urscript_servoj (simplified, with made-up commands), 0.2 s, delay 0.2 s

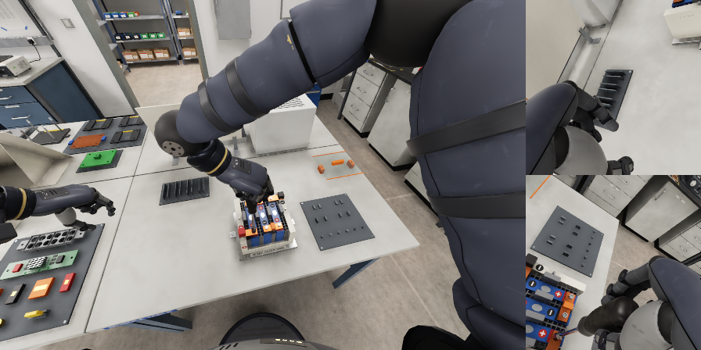R joints 129 -11 -121 95 128 -93 172, 398 10 304, 0 0 -100, 0 -100 0, 23, tips 15 27 124, 24 65 125, 6 65 126, -10 42 56, -22 41 51. L joints 110 105 -112 122 97 -56 -21, 390 401 243, 0 0 -100, -82 57 0, 19, tips 15 -23 125, 16 -70 125, 6 -43 74, -10 -40 66, -21 -39 59. Torso joints 865. Base. Camera 129 -3 675, 67 -4 -74, -5 -100 0
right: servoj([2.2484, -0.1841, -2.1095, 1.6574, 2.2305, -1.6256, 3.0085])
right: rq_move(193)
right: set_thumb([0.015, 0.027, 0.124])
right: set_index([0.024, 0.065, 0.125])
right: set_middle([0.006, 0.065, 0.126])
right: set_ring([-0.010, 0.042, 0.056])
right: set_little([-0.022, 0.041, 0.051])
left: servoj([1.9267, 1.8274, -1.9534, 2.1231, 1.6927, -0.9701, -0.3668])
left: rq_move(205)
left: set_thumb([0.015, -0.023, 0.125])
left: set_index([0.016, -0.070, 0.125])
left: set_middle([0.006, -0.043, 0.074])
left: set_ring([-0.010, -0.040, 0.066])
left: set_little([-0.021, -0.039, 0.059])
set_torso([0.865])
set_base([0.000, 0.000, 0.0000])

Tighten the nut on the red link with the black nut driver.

right: servoj([2.1618, -0.1109, -1.9892, 1.7487, 2.0147, -1.6934, 2.9324])
right: rq_move(171)
right: set_thumb([0.015, 0.022, 0.125])
right: set_index([0.024, 0.069, 0.126])
right: set_middle([0.006, 0.070, 0.126])
right: set_ring([-0.011, 0.042, 0.057])
left: servoj([1.9267, 1.8255, -1.9531, 2.1245, 1.6908, -0.9701, -0.3630])
left: rq_move(206)
left: set_thumb([0.016, -0.023, 0.125])
left: set_index([0.015, -0.070, 0.125])
left: set_middle([0.006, -0.044, 0.074])
set_base([0.000, 0.000, 0.0001])
